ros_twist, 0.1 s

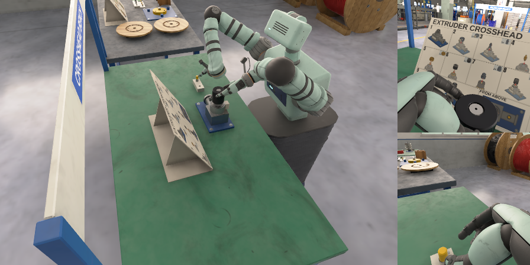R 405 -320 85, 50 -50 -71, -71 -70 0, 16, tips 12 19 104, 13 60 106, 5 36 62. L 419 -8 179, 54 -56 -63, -71 -70 1, 33, tips 12 -7 105, 12 -69 106, 6 -38 52. Base. Camera 799 834 849, -22 -67 -71, -95 30 1

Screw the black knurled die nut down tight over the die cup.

right_twist: {linear: {x: 0.000, y: 0.000, z: 0.000}, angular: {x: 0.00, y: 0.00, z: 0.00}}
right_gripper: {position: 0.016}
right_thumb: {thumb_x: 0.000, thumb_y: 0.000, thumb_z: 0.000}
right_index: {index_x: 0.000, index_y: 0.000, index_z: 0.000}
right_middle: {middle_x: 0.000, middle_y: 0.000, middle_z: 0.000}
left_twist: {linear: {x: 0.003, y: -0.001, z: -0.014}, angular: {x: 0.00, y: 0.00, z: 0.00}}
left_gripper: {position: 0.019}
left_thumb: {thumb_x: -0.020, thumb_y: 0.122, thumb_z: 0.030}
left_index: {index_x: -0.013, index_y: -0.115, index_z: 0.038}
left_middle: {middle_x: 0.000, middle_y: 0.000, middle_z: 0.000}
cmd_vel: {linear: {x: 0.000, y: 0.000}, angular: {z: 0.00}}
